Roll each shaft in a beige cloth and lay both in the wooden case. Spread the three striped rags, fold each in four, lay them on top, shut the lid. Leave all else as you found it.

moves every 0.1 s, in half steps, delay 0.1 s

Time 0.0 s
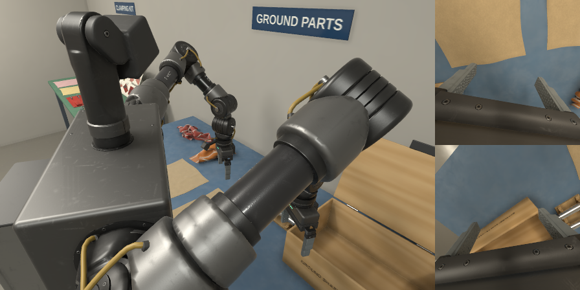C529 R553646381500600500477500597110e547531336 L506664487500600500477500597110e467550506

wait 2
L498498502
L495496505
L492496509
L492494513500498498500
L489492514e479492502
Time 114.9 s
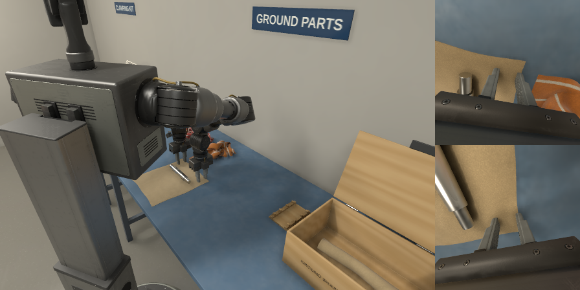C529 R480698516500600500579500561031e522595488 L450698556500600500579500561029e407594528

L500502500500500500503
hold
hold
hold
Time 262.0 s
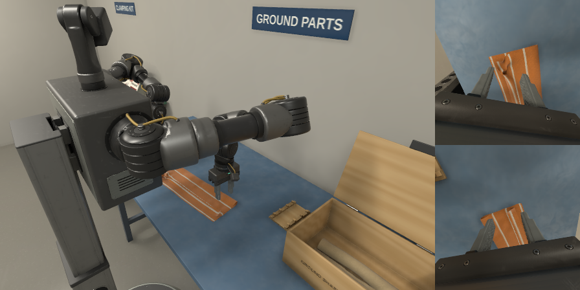C529 R506666449500600500420500440050e549569415 L431666532500600500596500529050e397572575

hold
hold
R498504510500486500505 L509504495500508500504
R495508517500470500510 L518508489500516500509
R492512523500462500500 L525510486500522500500e542504493
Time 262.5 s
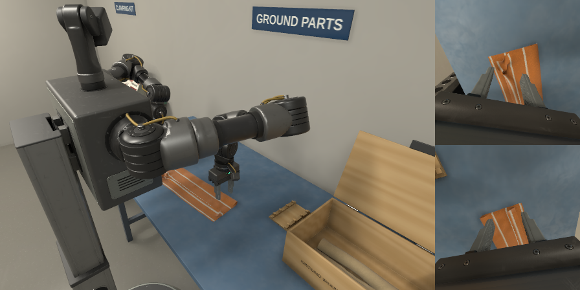C529 R506666450500600500424500435058e549570416 L432666531500600500597500526050e397572575

R494512523500462500504 L527512485500524500511e544500492
R493512525500462500500 L529512483500526500500e545504490
R491510525500462500505 L532512481500528500506
R491512525500462500500 L532514481500528500500
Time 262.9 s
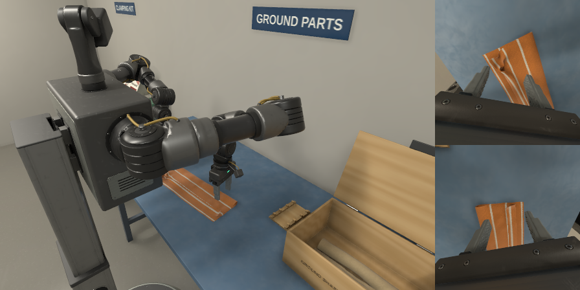C529 R504669455500600500444500417069e547571420 L437669528500600500600500509071e405573573

R492510523500462500505 L532514481500528500505
R494512523500462500500 L532514481500528500500
R494512523500462500504 L532514481500528498506
R492512523502460500500e488502524 L532514481500528498500
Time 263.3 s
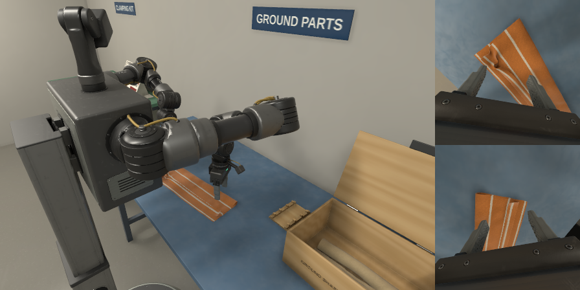C529 R503671459500600500467500406078e545573425 L444671524499600500599501490082e414575570

R492512523502462500505 L530514481500528500505
R491510525500462500500 L530514481500528500500
R494512523500462500505 L530516481500528500504
R492512523500462500500 L530518479500528500500
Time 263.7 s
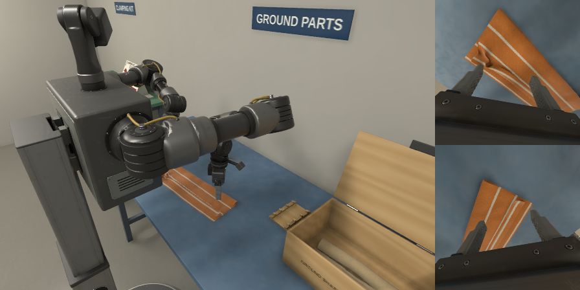C529 R501673464499600500493500400088e542574429 L450674520500600500596500471091e421578567

R494512523500462500504 L526520478500528500503
R492514521500462500500 L525524474500528500500
R491518519502462498503 L523528474500528498500
R490524512502462498500 L521530473500528498500
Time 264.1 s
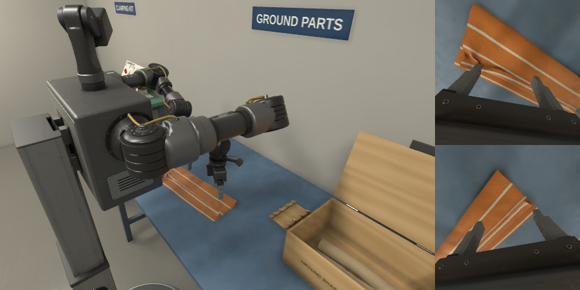C529 R500676469499600499520500402095e539575433 L455679516499600500588501452094e428581563

R488530510500462500504 L523530474500528500505
R488532508500462500500 L523532474500528500500
R488532508500462500503e487514516 L521532473500526500500
R489532506500462500500e485514518 L516528478500522500500
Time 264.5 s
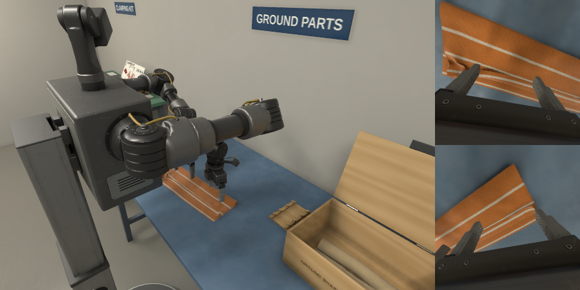C529 R498682471500600500545500411102e536579437 L460685511500600500577500436099e434587558

R487532506500464500500e485514518 L513526484500518500500
R489532506500466500500e488522512 L508526489500512498500
R493530507502472500500e488522510 L505524493500506498500
R495534503500484500500 L501524496
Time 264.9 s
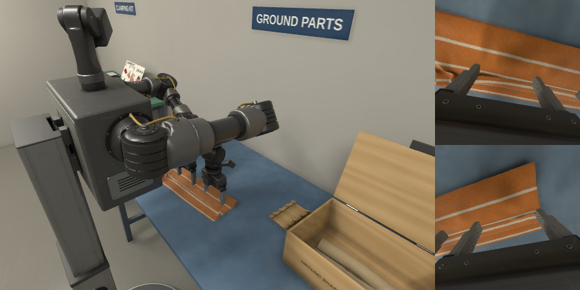C529 R495688472500600500566500424102e534582440 L462691508500600500569500428099e438591555

R498534500500494500503 L500524500
R500532500 L500524500
R500528500 L500520500
R500518500 L500512500
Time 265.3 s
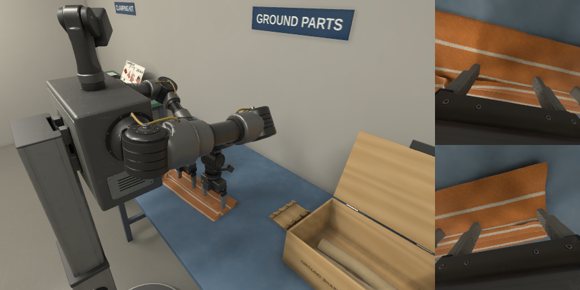C529 R495695472500600500569500428105e532587441 L462695507500600500569500428099e438595554

hold
hold
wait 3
R500502500 L500502500
R498504498 L500504498
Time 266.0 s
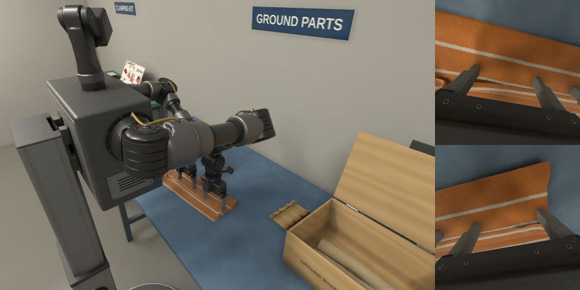C529 R495696472500600500569500428105e532589441 L462696507500600500569500428099e438596554

R493504493 L493504493
R486502487 L488502488
R483500483 L482500485
R483500483 L483500483e507500495
